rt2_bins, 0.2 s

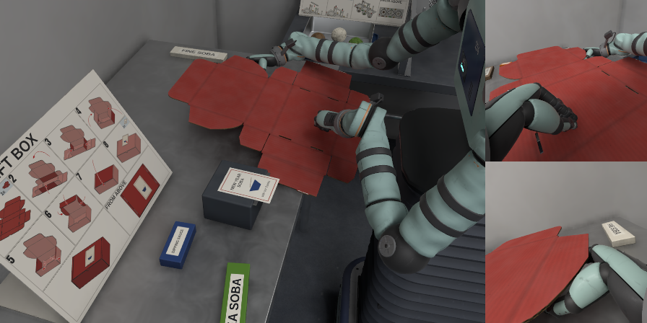R 610 -344 813, 25 88 -41, 97 -24 7, 57, tips 13 5 105, 18 74 106, 4 74 105. L 342 -116 840, -10 -60 -80, -97 24 -5, 0, tips 12 -36 105, 17 -43 106, 4 -45 105. Base. Camera 355 842 1556, 17 -73 -67, -98 -21 -1

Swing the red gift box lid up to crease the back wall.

0 128 128 128 128 128 128 77 128 128 128 128 128 128 127 127 128 156 106 129 140 115 148 255 128 128 128 128 128 128 128 128 128 128 128 128
